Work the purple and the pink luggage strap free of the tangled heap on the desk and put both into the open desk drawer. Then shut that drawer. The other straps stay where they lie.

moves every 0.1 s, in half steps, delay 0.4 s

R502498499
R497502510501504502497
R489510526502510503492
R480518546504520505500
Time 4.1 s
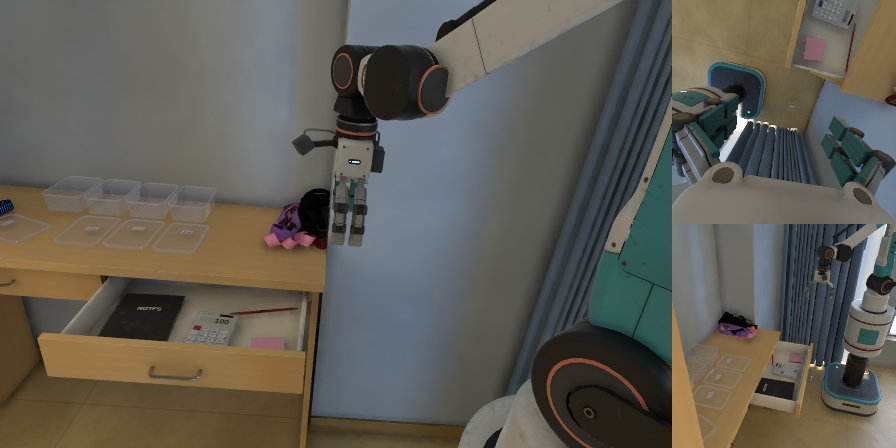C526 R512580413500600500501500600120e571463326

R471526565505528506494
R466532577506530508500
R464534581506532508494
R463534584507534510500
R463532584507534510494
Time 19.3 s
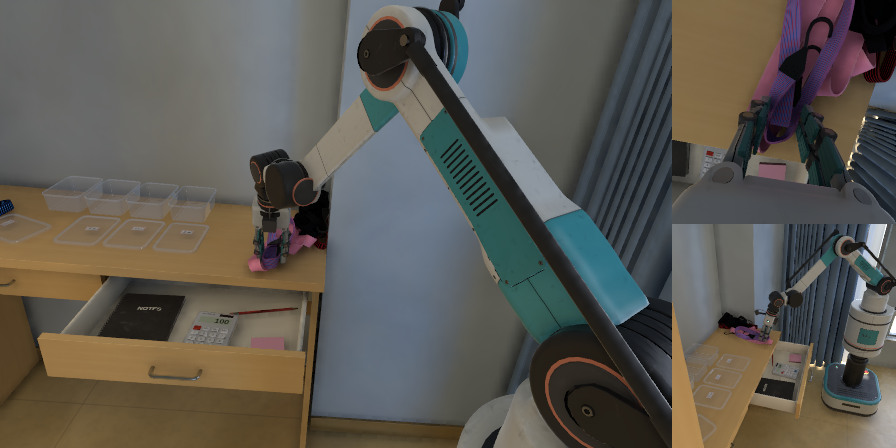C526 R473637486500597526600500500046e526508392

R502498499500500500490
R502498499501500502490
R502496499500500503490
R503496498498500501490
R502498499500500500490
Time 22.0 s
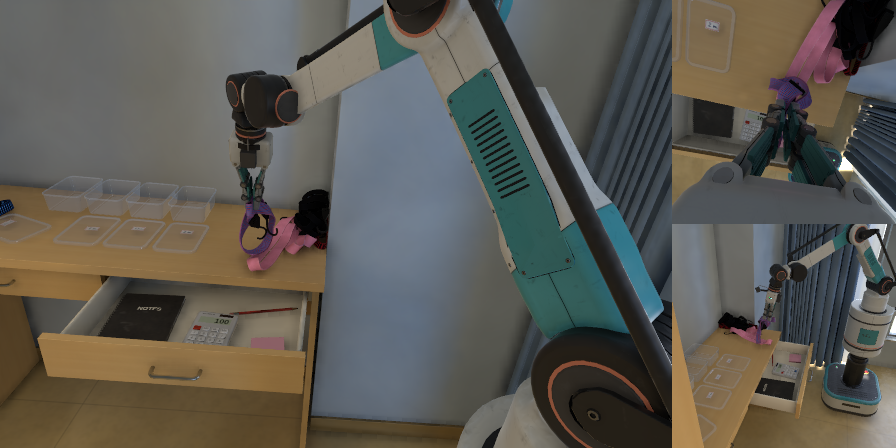C526 R460597476500598519600500499006e529492377

R415508434496500501500
R412508434
R413518438
R416532443498500501500
R422544451
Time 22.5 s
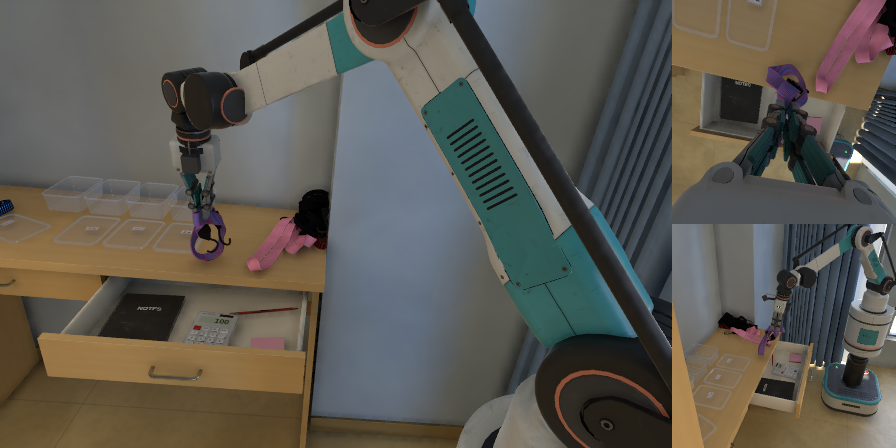C526 R436598459501599517600500499006e519495372

R430550461498498501500
R446544469
R464530480
R483514488
hold
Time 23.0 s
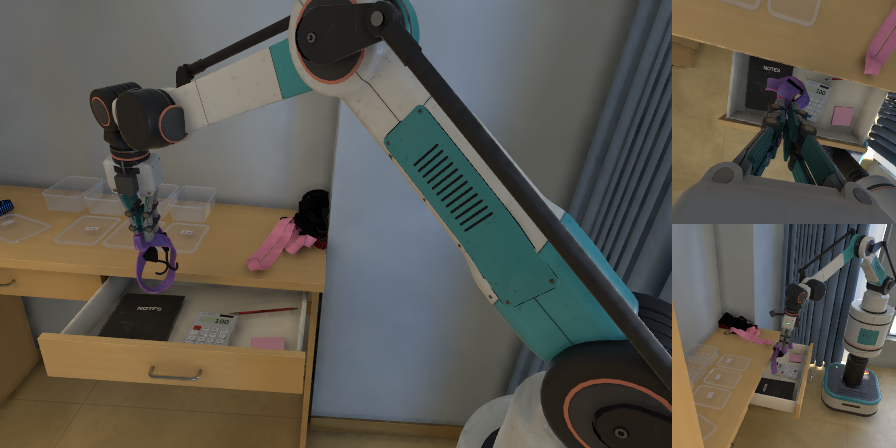C526 R412606443501599515600500499006e506505368

hold
hold
hold
hold
hold
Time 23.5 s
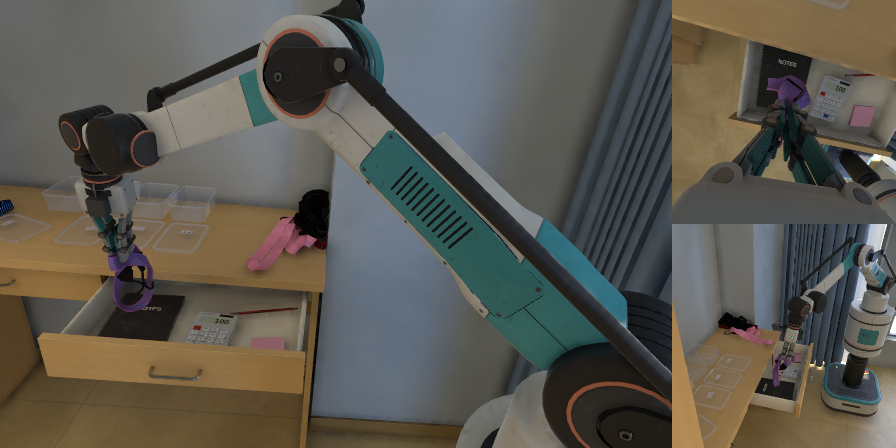C526 R403614438500599514600500500006e499512368

hold
hold
hold
hold
hold
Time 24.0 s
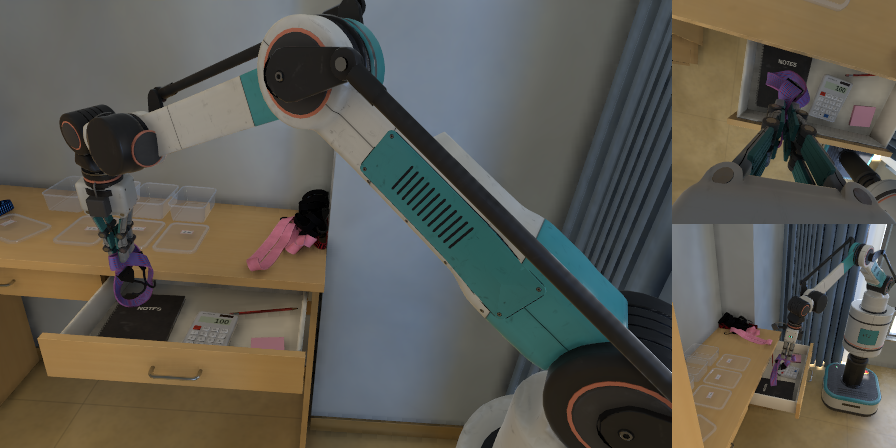C526 R403614438500599514600500500006e499512368

hold
hold
hold
hold
hold
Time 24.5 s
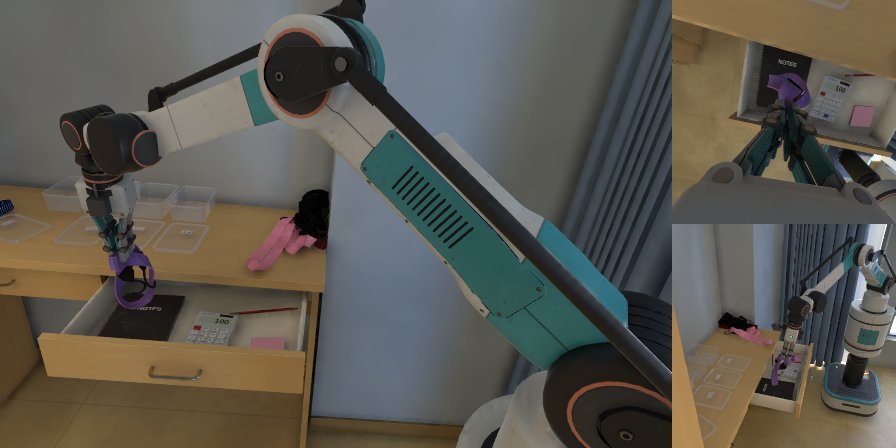C526 R403614438500599514600500500006e499512368

hold
hold
hold
R500522497
R502552496
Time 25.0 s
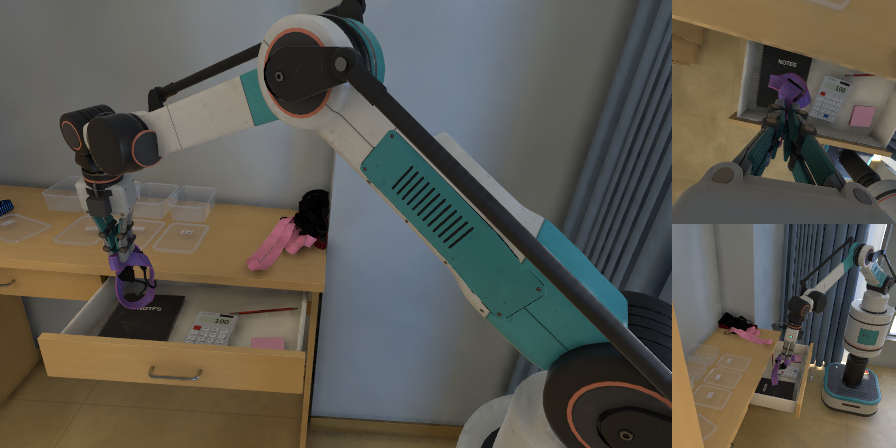C526 R403614438500599514600500500006e499512368

R501580494
R503594490
R502592486
R501580484
R501570482
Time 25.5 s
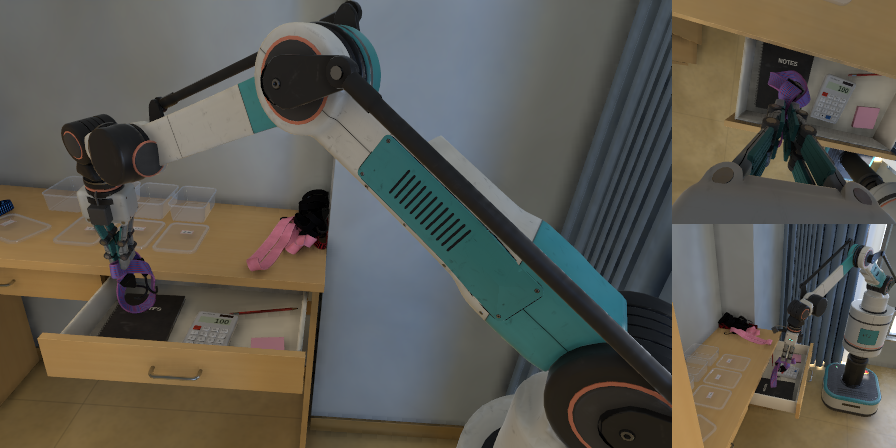C526 R403620438500599514600500500006e498515369

R503564480
R501560479
R500556477
R500550480
R502540483500500500536
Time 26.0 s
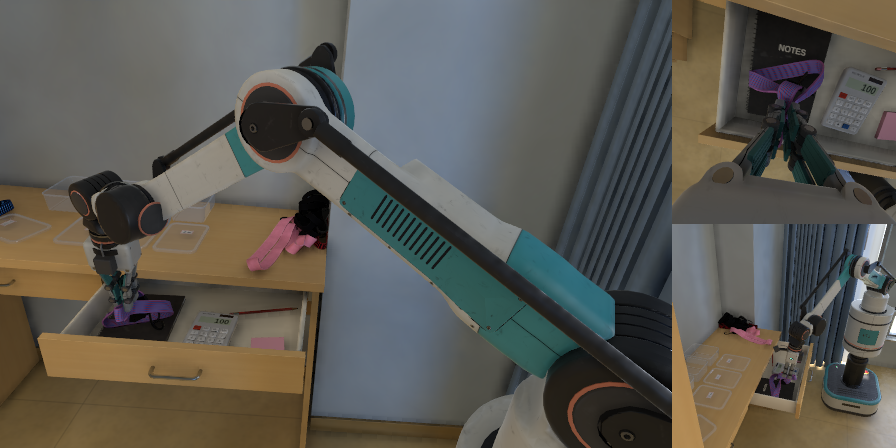C526 R403645435500599514600500500006e492527371

R503522490
hold
hold
hold
hold
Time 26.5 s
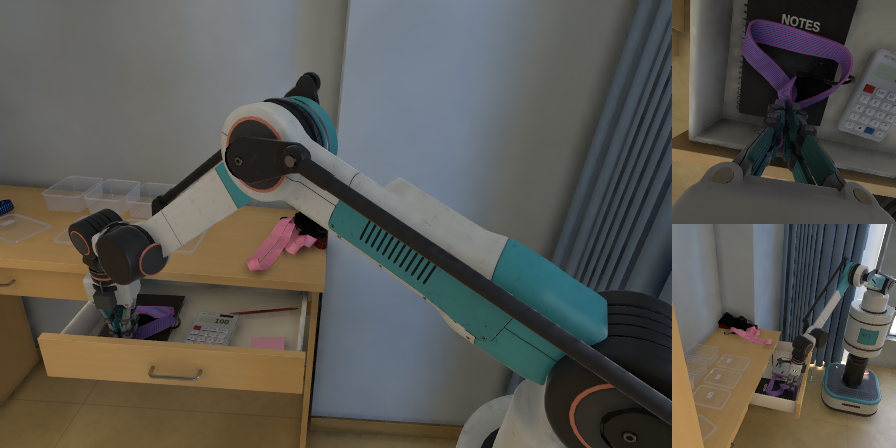C526 R403660429500599514600500500006e489535371

hold
hold
R503468500
R508438504500500500504
R513412507
R518402514500500500508
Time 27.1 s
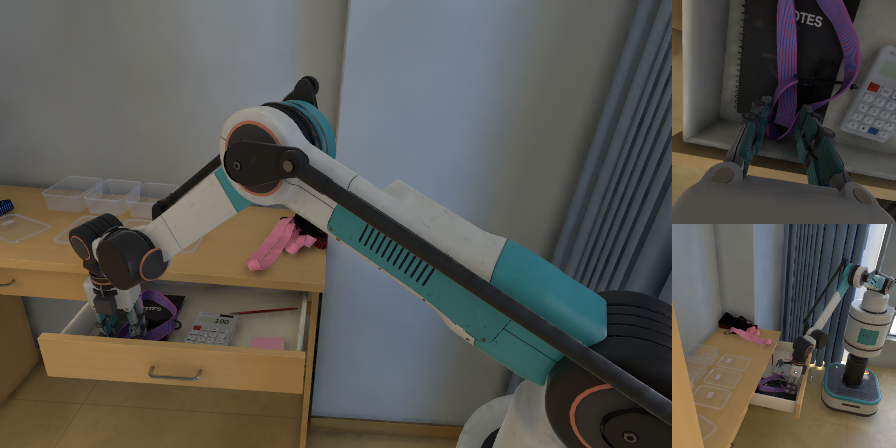C526 R403661429500599514600500500042e488535371

R536406528500498500500
R556422540503496500503
R573446552503494500500
R585468561503492500503
R590480565503492500500
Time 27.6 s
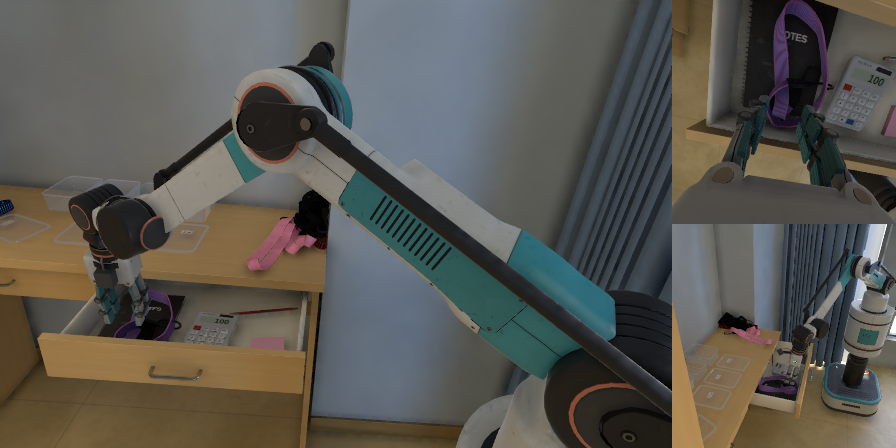C526 R405645431500599514600500500050e493524369

R590482562504492499503
R589480560504492499500
R589480563504492499503
R589482563504492499500
R589482563504492499503
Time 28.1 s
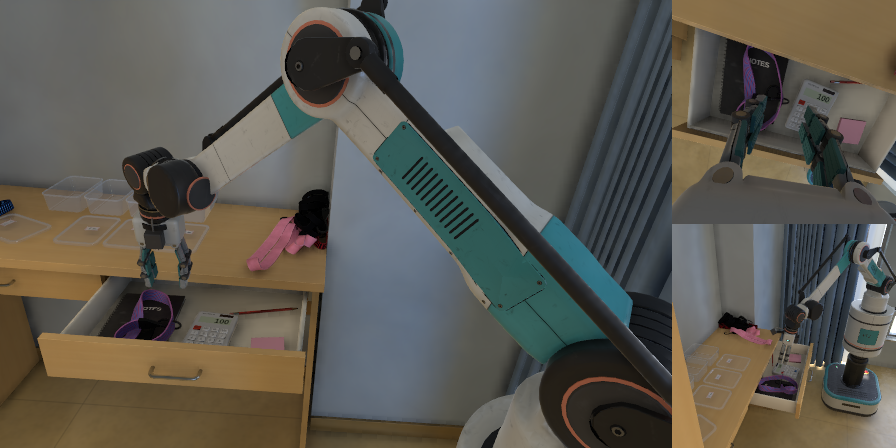C526 R422632444499599516600500505057e506509374

R587486562504494499500
R584492557503494500500
R566506543
R545516526
R522512509502500499500
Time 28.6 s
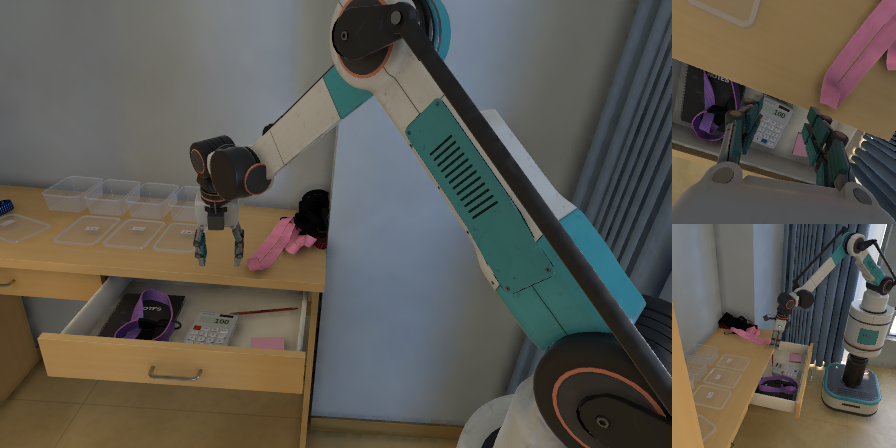C526 R449628464497598519599500514066e518502380

hold
hold
hold
R504512499500500500497
R507526500
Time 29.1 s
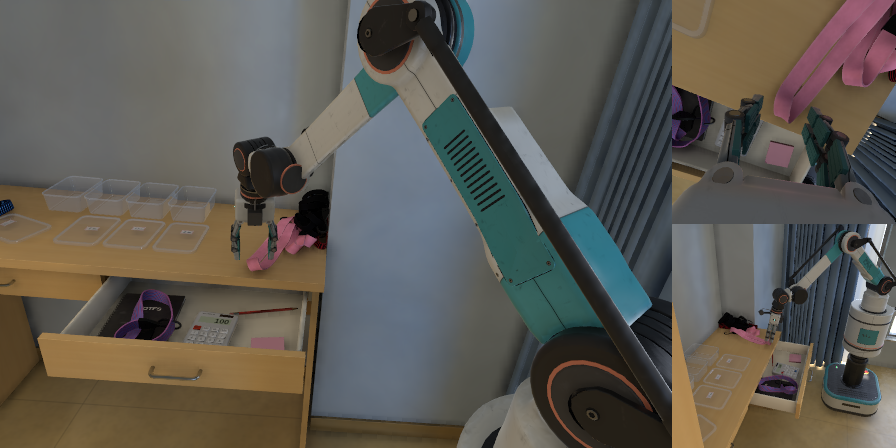C526 R464630475496598520599500517066e525502385

R504530499
R502528499
R500528497
R502524499
R502512499
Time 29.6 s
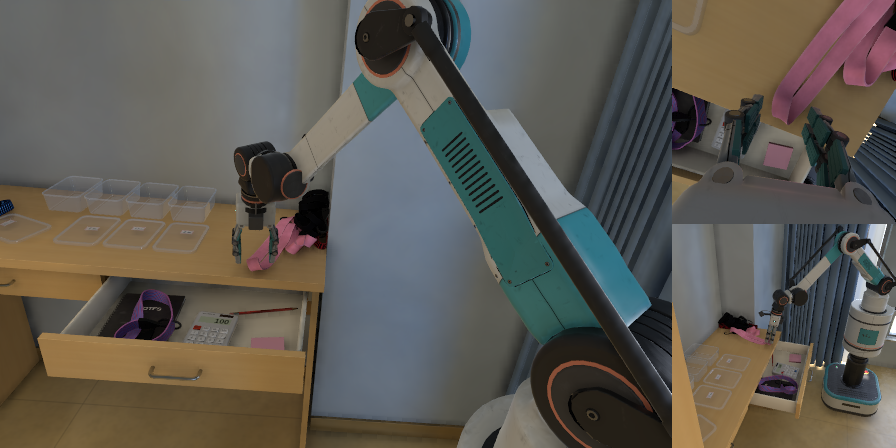C526 R465633475497598521599500517066e524504386

hold
hold
R503496498500500500460
R502496499500500500460
R502496499500500500460
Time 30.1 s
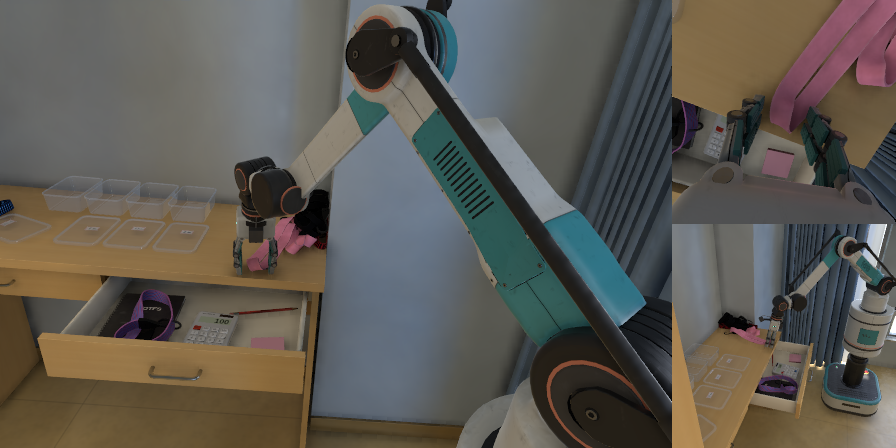C526 R464640475497598521599500517063e522508389

R500496497500500500460
R502498499500500500460
R502498499501500502490
R502498499501500502490
R502496499500500500495
R502496499500500500493
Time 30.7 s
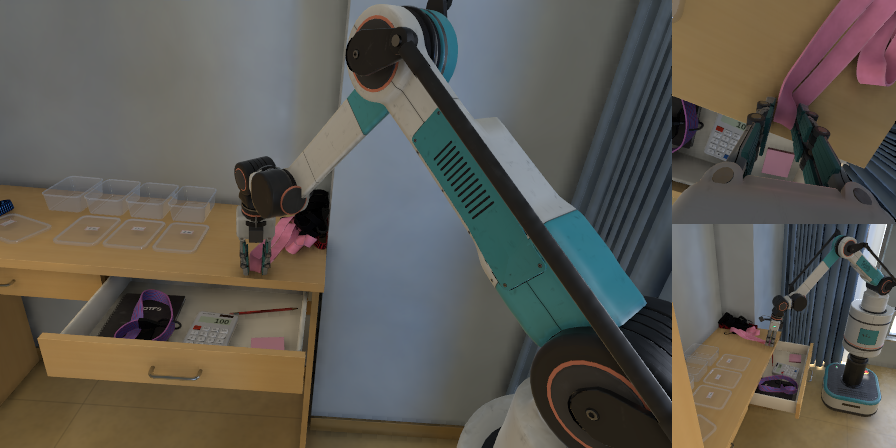C526 R465640475497598520599500517024e522508389

R502496499500500500493
hold
R500496497500500500495
R500496497500500500495
hold
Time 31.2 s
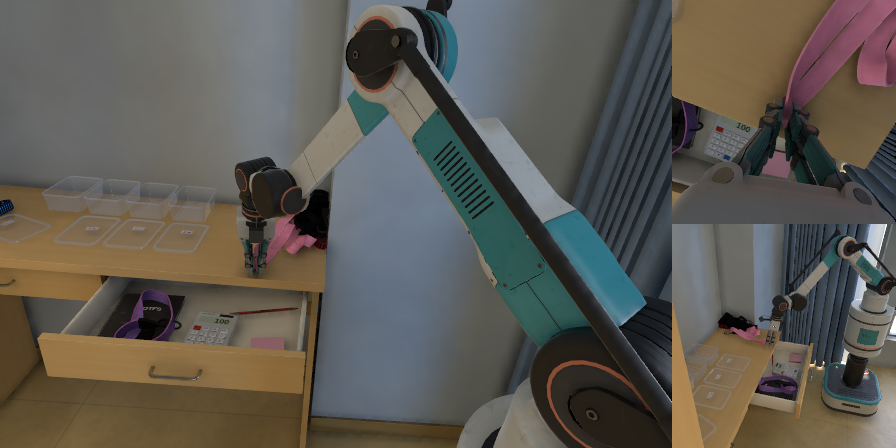C526 R464640475496598520599500517009e522508389

hold
hold
R496490475
R492480450
R488474431
R485470421
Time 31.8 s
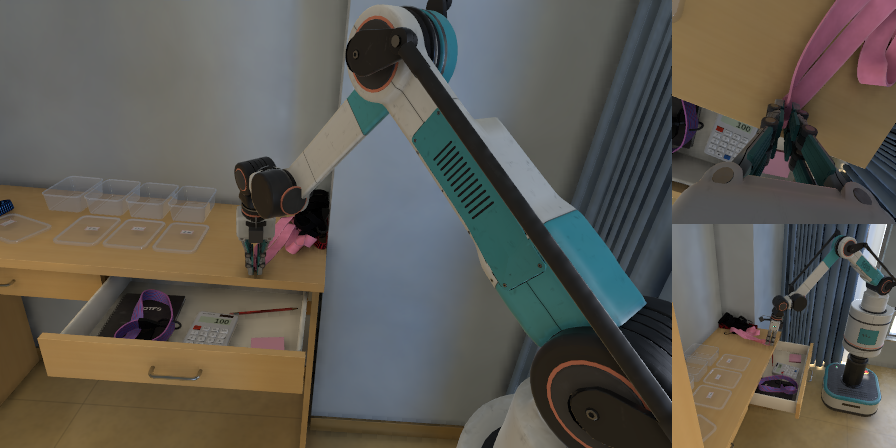C526 R464640475497598520599500517008e522508389

R482470418
R482470418
R482466421
R482458423
R479446430
